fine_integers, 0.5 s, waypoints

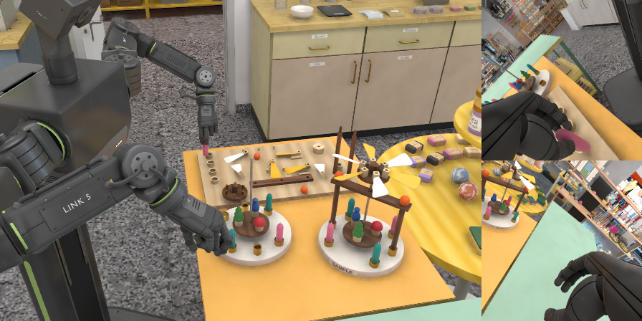R 453 -250 335, 0 -1 -100, 99 17 0, 30, tips 12 18 104, 20 61 105, 6 60 105, -8 34 55, -18 33 50. L 202 445 109, 0 1 -100, -35 94 1, 11, tips 12 -28 104, 20 -51 105, 5 -52 105, -9 -35 48, -18 -35 43. Base. Camera 668 -802 909, -22 80 -56, 97 26 -1
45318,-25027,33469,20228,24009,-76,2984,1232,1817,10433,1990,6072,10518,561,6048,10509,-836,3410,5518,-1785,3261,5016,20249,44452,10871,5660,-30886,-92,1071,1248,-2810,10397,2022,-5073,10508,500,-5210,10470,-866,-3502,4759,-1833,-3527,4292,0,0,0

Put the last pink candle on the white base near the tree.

45401,-25007,33437,20235,24021,-74,3000,1236,1804,10434,2001,6021,10501,556,6022,10512,-868,3401,5454,-1729,3274,4964,26900,32685,11906,967,-31403,72,0,1347,-4315,9898,1805,-4282,10210,500,-4512,10169,-888,-3520,4748,-1805,-3537,4267,-8,12,1
